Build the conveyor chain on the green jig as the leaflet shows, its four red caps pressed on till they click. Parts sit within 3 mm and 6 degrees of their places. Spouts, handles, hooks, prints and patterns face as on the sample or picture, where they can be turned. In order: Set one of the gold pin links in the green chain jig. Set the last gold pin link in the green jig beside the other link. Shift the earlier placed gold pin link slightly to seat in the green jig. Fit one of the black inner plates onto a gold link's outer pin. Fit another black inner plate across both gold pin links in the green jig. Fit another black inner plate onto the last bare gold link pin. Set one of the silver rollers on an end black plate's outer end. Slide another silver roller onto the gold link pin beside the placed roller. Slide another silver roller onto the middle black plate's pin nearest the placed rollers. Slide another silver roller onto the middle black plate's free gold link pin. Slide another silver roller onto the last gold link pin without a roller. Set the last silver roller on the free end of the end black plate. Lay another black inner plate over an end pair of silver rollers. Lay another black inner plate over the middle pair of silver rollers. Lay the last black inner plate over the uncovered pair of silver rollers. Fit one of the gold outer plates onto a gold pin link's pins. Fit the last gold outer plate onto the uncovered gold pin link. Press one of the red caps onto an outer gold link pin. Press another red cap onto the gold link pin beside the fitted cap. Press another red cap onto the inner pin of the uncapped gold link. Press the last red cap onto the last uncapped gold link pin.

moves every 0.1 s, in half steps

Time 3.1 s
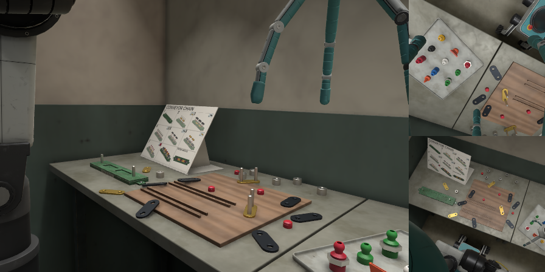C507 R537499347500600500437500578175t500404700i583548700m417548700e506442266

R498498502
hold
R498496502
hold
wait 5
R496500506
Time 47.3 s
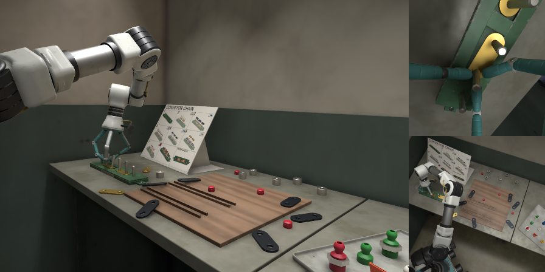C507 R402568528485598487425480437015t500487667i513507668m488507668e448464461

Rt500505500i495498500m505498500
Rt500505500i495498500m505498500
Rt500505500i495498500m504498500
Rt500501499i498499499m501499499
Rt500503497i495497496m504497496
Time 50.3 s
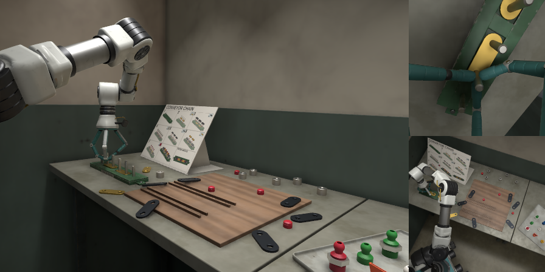C507 R403568529501600491424495435006t500492667i509505668m492505667e442458463

R498506498e504516506
hold
hold
hold
R498500498t500502498i496498497m504498498
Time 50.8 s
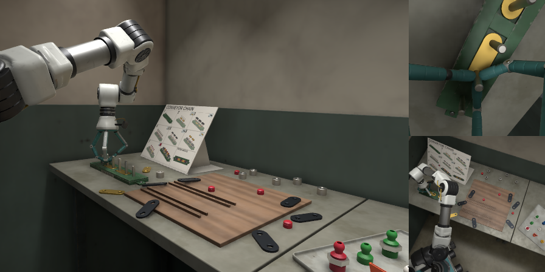C507 R403569529501600491424495435006t500492667i509505667m492505667e442460464

Rt500499500i499500500m501500500
Ri501500500m499500500
Rt500499500i501501500m498501500
Rt500498500i502501500m498501500
Rt500497500i502501500m497502500
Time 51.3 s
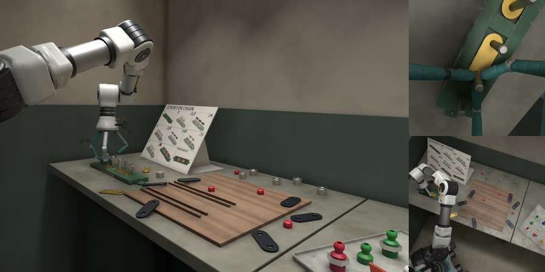C507 R403569529501600491424495435011t500489667i511506668m490506667e442460464

Rt500491500i507504499m493504500
R498492498t500487500i511506499m489506500
R498472496t500484501i514508500m486508501
R501452492500502500500i509505500
R514434469502508498500t500495500m495503500
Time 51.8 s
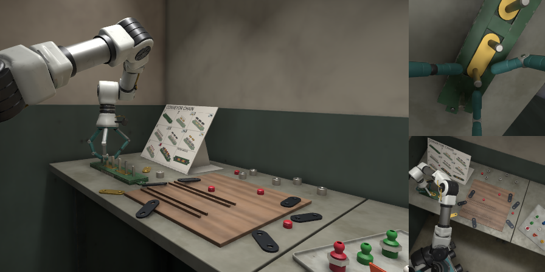C507 R403565528501600491424495436046t500470668i525515667m474515668e442458463

R530428442502516496500i501501500
R547442409505524492500
R558462386507530490500
R565480374507534490500e582482392
R568490368509536491500
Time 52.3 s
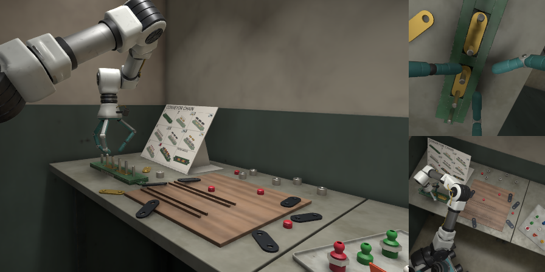C507 R414556509505600495413502451047t500470667i526515667m474515667e454449446

R570496369509536491500
R568500368509536491500
R568502368509536491500
R566504368509536491500
R563506374507534490500e560542368
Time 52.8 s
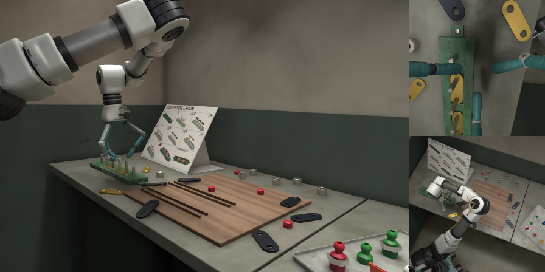C507 R429557483510600501404510475047t500470667i526515667m474515667e471453418

R559508382507532490500e529504374
R558510384509532491500e501470372
R561510378509534493500e482448360
R565510370511536493500
R568514368510536495500
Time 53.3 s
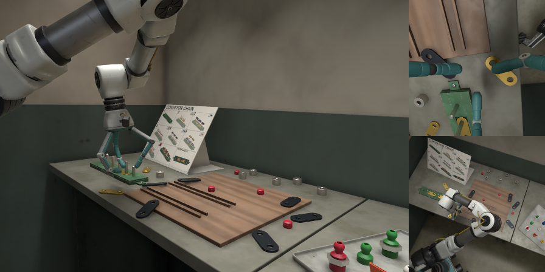C507 R443559459516599505401516499047t500470667i526515667m474515667e472448389

R568518368512538495500
R568522368512536495500e443478342
R565526370512536495500e447504340
R563530374512534495500e445518348
R552536393510530497500e450516382
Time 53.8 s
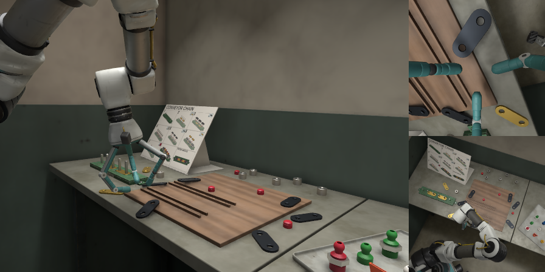C507 R456564435520597510404518523047t500470667i526515667m474515667e461443356

R538538418506522496500e465510425
R524530448504514498500
hold
R503506488
hold
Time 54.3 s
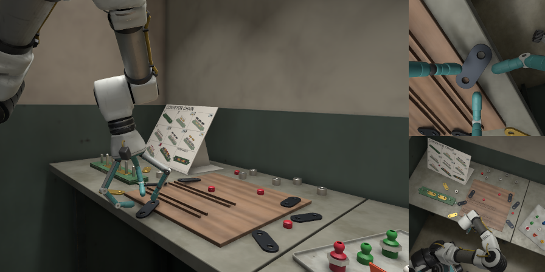C507 R461569424522597512407517534047t500470667i526515667m474515667e455445346

hold
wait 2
R498498500
R498498502
hold
R498498502
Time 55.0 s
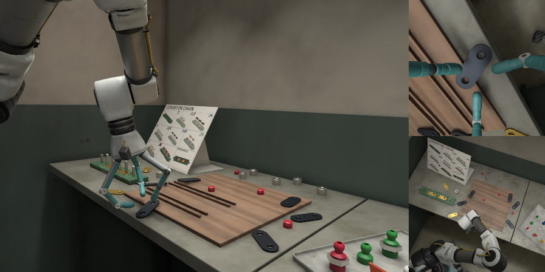C507 R461569425523597511407518534047t500470667i526515667m474515667e455445346

hold
hold
R500510502
R502520504502500500500
R502528504
R502526502
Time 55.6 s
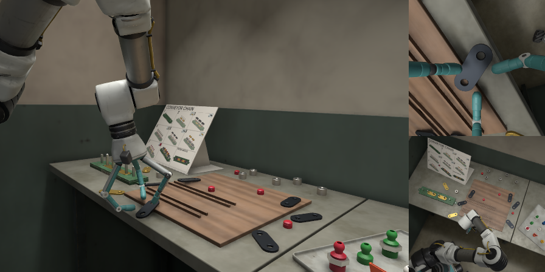C507 R462572425522597512407517534047t500470667i526515667m474515667e458446348

R500516500502500500500
hold
hold
R498498500
hold
hold
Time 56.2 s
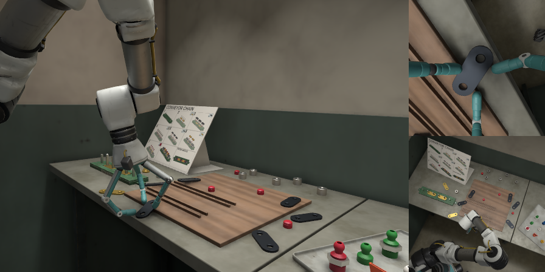C507 R462574425522597512407517534047t500470667i526515667m474515667e459447349

Rt500505500i496497500m504498500
hold
Rt500505500i496498500m504497500
Rt500501499i498499499m502498499
Rt500504498i496497498m504497498
